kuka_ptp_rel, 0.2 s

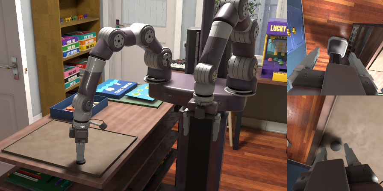R joints 23 43 34 77 -9 21 40, 460 -371 52, 6 -9 -99, -81 -58 0, 55. L joints -14 12 29 103 0 35 14, 400 105 213, 0 0 -100, 0 -100 0, 94. Torso joints 796. Base. Camera 1451 322 738, -87 -36 -34, -39 92 2

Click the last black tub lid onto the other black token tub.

R: PTP_REL {A1 0.10, A2 2.46, A3 0.30, A4 -1.64, A5 -0.52, A6 -1.13, A7 0.45}
L: PTP_REL {A1 0.00, A2 -0.05, A3 0.02, A4 0.05, A5 0.00, A6 -0.04, A7 0.00}
